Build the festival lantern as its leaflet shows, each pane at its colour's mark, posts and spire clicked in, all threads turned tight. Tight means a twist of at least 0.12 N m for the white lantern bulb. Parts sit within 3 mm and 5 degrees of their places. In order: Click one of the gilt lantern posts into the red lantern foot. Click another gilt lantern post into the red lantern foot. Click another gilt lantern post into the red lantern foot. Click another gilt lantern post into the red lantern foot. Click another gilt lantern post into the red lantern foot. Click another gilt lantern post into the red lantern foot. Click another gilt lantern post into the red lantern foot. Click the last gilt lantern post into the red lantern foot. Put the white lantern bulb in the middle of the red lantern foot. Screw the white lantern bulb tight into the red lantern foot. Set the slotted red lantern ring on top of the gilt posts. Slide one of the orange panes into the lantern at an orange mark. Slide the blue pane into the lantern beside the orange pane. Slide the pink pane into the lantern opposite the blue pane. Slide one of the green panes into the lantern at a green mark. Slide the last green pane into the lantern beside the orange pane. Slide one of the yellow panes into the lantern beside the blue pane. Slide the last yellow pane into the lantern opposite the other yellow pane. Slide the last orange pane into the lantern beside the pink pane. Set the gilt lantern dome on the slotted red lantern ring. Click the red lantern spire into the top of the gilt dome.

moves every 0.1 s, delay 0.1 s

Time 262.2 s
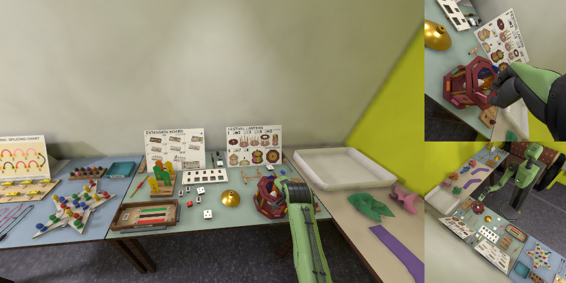C535 R584645351545589509487497599014t515532625i524561626m506561625r490540566e567635259

R494493509501510510500t500499500i500501500m500501500
R490489514501514515500
R488488516501517517500
R489488514501515515500
R492491509501510511500
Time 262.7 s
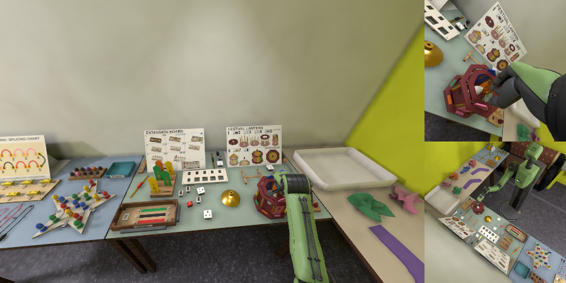C535 R580641356528596503506495600015t515532625i524562626m506562625r490540566e565632267

R496495504501505505500
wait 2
R499500500500500500500
hold
B500500502
R500500500 B500500507
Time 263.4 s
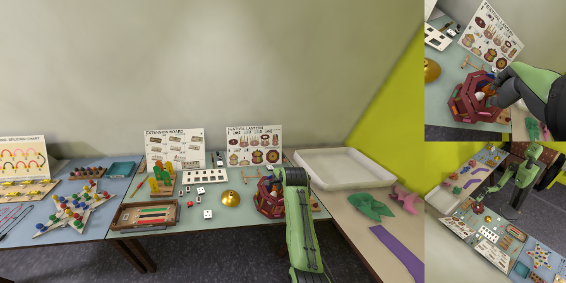C535 R578639358519598502516495599015t515531625i524562626m506562625r490540566e564630271

B500500514
B500500522
B500500530
R499500500 B500500538
B500500545
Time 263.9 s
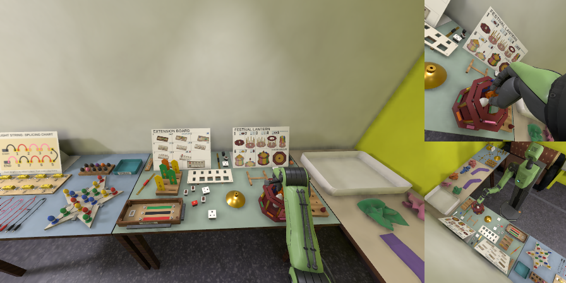C535 R578639358519598502515495599016t515531625i524562626m506562625r490540566e564630271

R499500501 B500500551
R499500501 B500500557
R499500501500500500500 B500500563
B500500568
R499499500 B500500573
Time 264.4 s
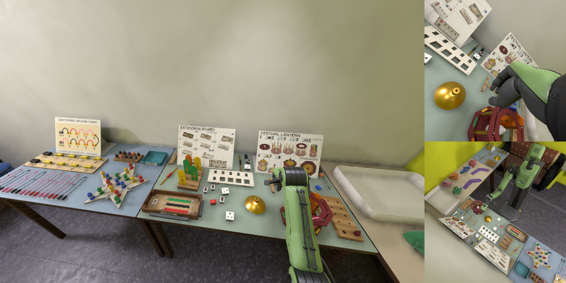C535 R577639359518598502515495599016t515531625i524562626m506562625r490540566e564630271

B500500577
B500500581
B500500584
R499500500 B500500586
B500500588
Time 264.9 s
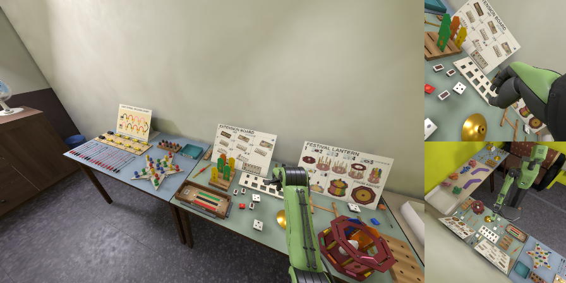C535 R577639359518598502515495599016t515531625i524562626m506562625r490540566e564630271

B500500589
B500500590
B500500589
B500500587
B500500586
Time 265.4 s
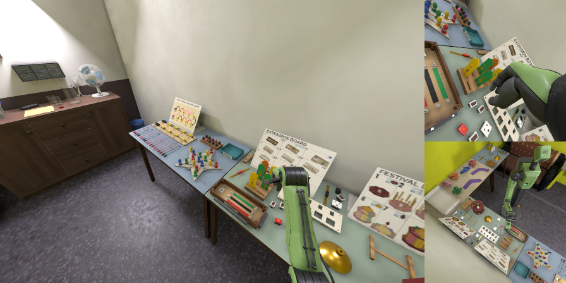C535 R577639359518598502515495599016t515531625i524562626m506562625r490540566e564630271

B500500583
B500500581
B500500577
B500500572
R500500500 B500500566
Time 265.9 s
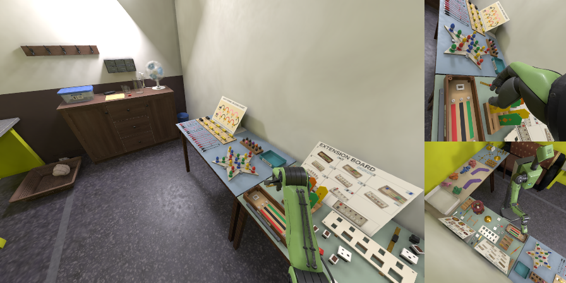C535 R577639359518598502515495599016t515531625i524562626m506562625r490540566e564630271

B500500561
B500500555
B500500550
R500500499 B500500543
B500500535
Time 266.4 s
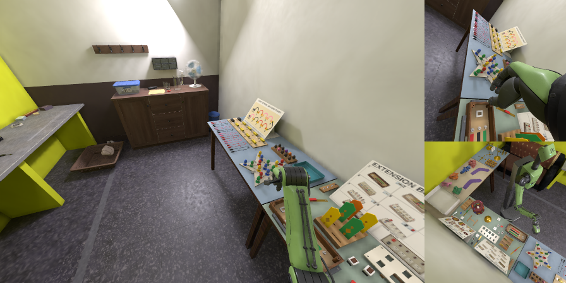C535 R577639359518598502515495599016t515531625i524562626m506562625r490540566e564630271

B500500527
B500500520
B500500512
R501500500 B501500505
B508500501
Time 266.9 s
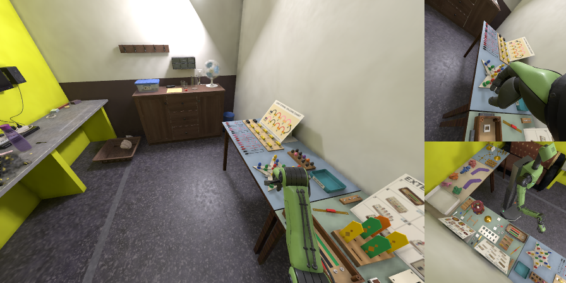C535 R577639358519598502515495599016t515531625i524562626m506562625r490540566e564630271

B519500500
B533500499
B545500499
B555500499
B562500499
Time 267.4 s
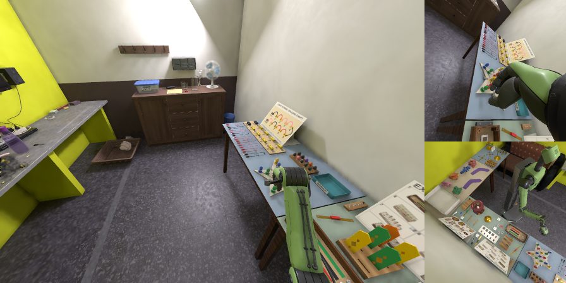C535 R578639359519598502516495599016t515531625i524562626m506562625r490540566e564630272

B566500499
B568500499
B565500499
B560500499
B552500499
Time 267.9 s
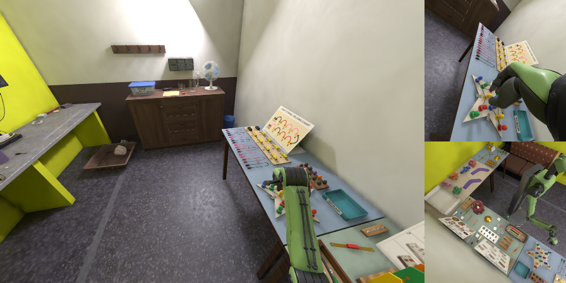C535 R578639358519598502516495599016t515531625i524562626m506562625r490540566e564630271

B542500500
B529500500
B515500500
B505500497
B500500490
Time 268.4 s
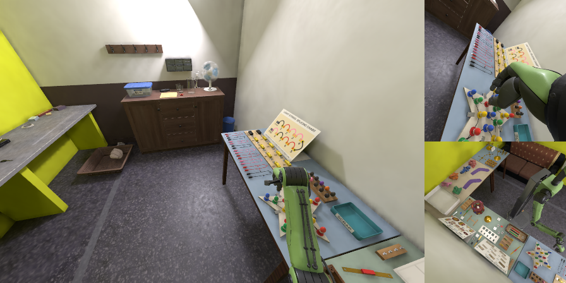C535 R578640358519598502516496599016t515531625i524562626m506562625r490540566e564630270

B499500480
B499500469
R501501500 B500500459
R501500499 B500500449
R501499499500501500500 B500500441
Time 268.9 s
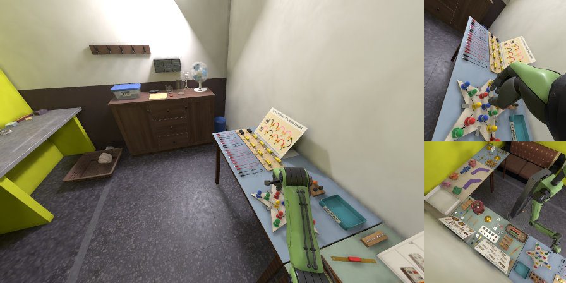C535 R578639358519598502516495599016t515531625i524562626m506562625r490540566e564630271

B500500434
B500500428
R500501500 B500500423
B500500419
B500500416
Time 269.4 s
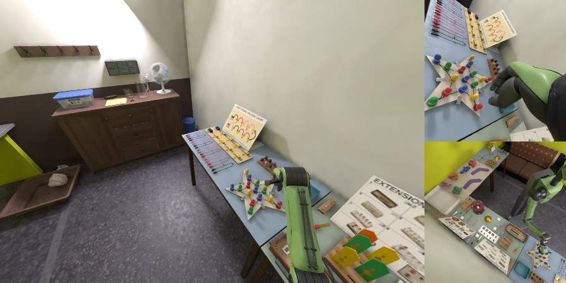C535 R578639358519598502516495599016t515531625i524562626m506562625r490540566e566630269

R500499499 B500500415
B500500414
B500500416
B500500418
R500500500 B500500422
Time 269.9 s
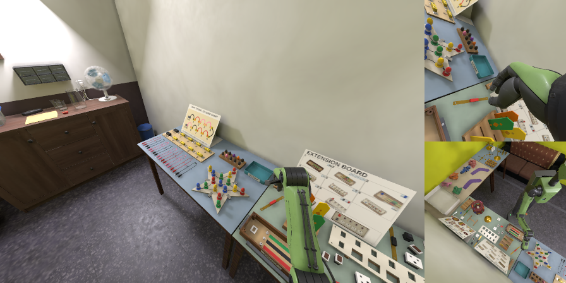C535 R578639358519598502516495599016t515531625i524562626m506562625r490540566e565630271

B500500428
B500500435
B500500442
B500500450
R499500500 B500500460
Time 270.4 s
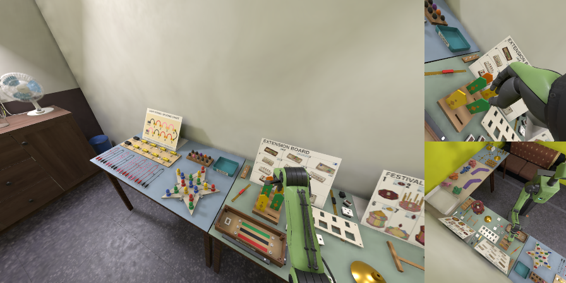C535 R578639358519598502516495599016t515531625i524562626m506562625r490540566e565630271

B500500470
R499500501 B500500480
B500500490
R499500501500500500500
hold
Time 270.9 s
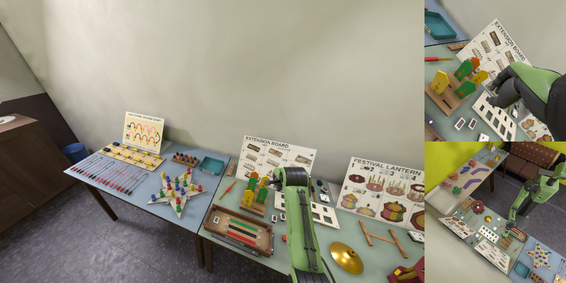C535 R578639358518598502516495599016t515531625i524562626m506562625r490540566e564630271

hold
hold
hold
R496504505500504505500
R491509510500508510500
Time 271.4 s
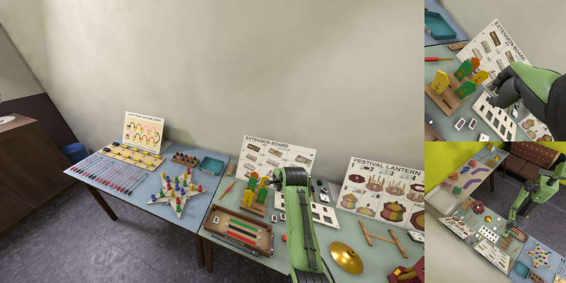C535 R578639358518598502517495599016t515531625i524562626m506562625r490540566e564630271

R485513516501513514500
R483515518501515516500
R484512515500513514500
R488508510500509510500
R494504505
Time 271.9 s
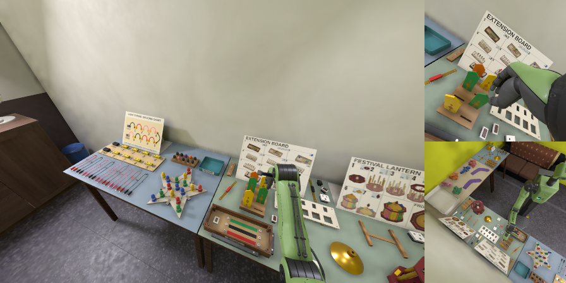C535 R569646366494600500538502593016t515531625i524562626m506562625r490540566e560629276

hold
R500500500500500500500
hold
R500501500
R500507500
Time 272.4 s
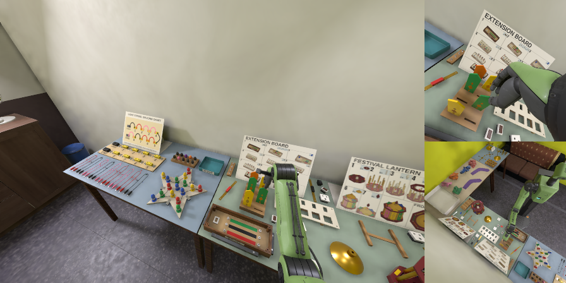C535 R568646367492600501540503592016t515531625i524562626m506562625r490540566e559628277

R500514500500501501500t500501500m500499500
R500519500
R500519501i500499500
R499516500
R499513500t500505500i500495500m500496500
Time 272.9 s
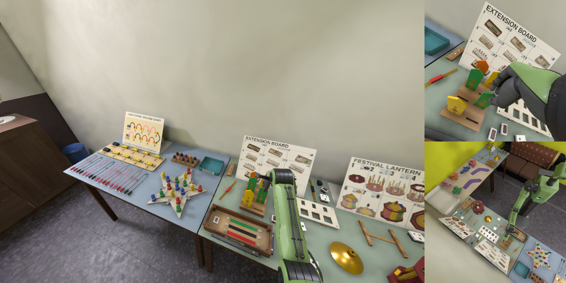C535 R568654367491600501541503591014t515532625i524561626m506561625r490540566e559630275

R500508500t500506500i500494500m500495500
Rt500506500i500494500m500495500
Rt500506500i500493500m500495500
R500500500t500506500m500495500
Rt500503499i500497499m500497500
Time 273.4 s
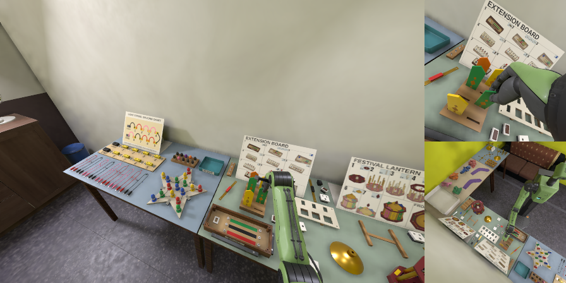C535 R568657367491600501541503591002t515538625i524554627m506555626r490540566e558630274

Rt501509497i499495498m500498498r500500499
R500501500500500500500t502515494i498493497m500496497r500500497
Rt502521492i498493497m500494496
Ri498494497r500500497
Rt502519493i498493497m499495498r500500497
